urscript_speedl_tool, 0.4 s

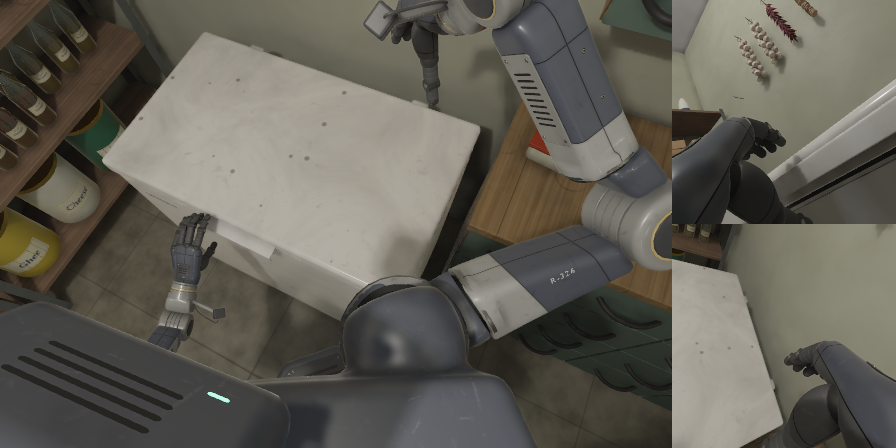R 72 451 427, 0 100 0, -31 0 95, 96, tips 15 -12 123, 21 106 124, 4 106 125, -13 107 122, -28 104 102. L -403 948 391, 20 38 91, -8 93 -37, 86, tips 15 4 124, 21 -97 125, 4 -98 125, -12 -98 122, -28 -98 106. Camera 1774, -8 92 39, 100 9 0

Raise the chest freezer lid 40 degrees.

speedl(in_tool([0.000, 0.000, 0.000, 0.00, 0.00, 0.00]), a=5) # right
rq_move(0) # right
set_thumb([0.000, 0.000, 0.000]) # right
set_index([0.000, 0.000, 0.000]) # right
set_middle([0.000, 0.000, 0.000]) # right
set_ring([0.000, 0.000, 0.000]) # right
set_little([0.000, 0.000, 0.000]) # right
speedl(in_tool([0.033, -0.033, 0.083, 0.00, 0.00, 0.00]), a=5) # left
rq_move(26) # left
set_thumb([0.000, 0.000, 0.000]) # left
set_index([0.000, 0.000, 0.000]) # left
set_middle([0.000, 0.000, 0.000]) # left
set_ring([0.000, 0.000, 0.000]) # left
set_little([0.000, 0.000, 0.000]) # left
